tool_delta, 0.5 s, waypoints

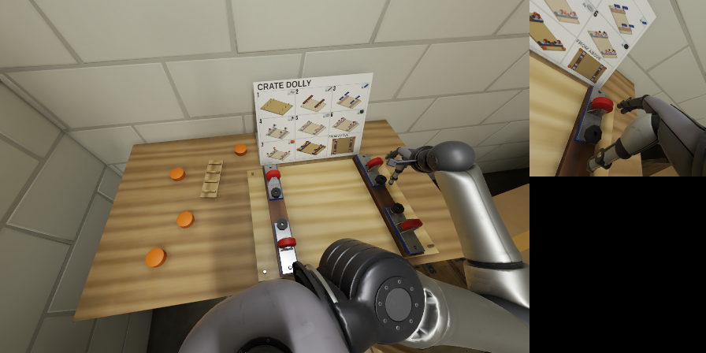R 401 467 328, 0 100 0, 32 0 95, 81, tips 13 -10 103, 20 89 104, 5 89 105, -8 34 55. Base. Head -23 57. Camera 593, 0 84 54, 100 0 0

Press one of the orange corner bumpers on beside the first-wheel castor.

R523501475500500500486t500510501i500491501m500489500r500500500 B500500500
